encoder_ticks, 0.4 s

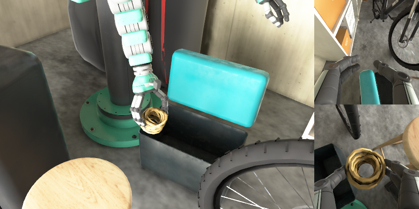R joints 3 23 19 33 4 -18 54, 531 -315 513, 43 -18 -88, -20 -98 10, 78, tips 0 -50 145, 12 45 146, -12 45 147. L joints 1 15 -4 34 0 -15 97, 674 223 721, 70 1 -71, 2 -100 0, 30, tips 0 24 146, 12 -23 147, -12 -23 147. Camera 988 -799 1114, -52 57 -63, 74 67 0
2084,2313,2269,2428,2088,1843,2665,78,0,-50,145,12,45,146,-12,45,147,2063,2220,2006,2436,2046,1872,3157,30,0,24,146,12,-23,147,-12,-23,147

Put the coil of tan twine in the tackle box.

1962,2335,2259,2418,2052,1861,2673,63,0,-36,145,12,34,146,-12,34,146,2063,2220,2006,2436,2044,1872,3157,30,0,24,146,12,-22,147,-12,-23,147
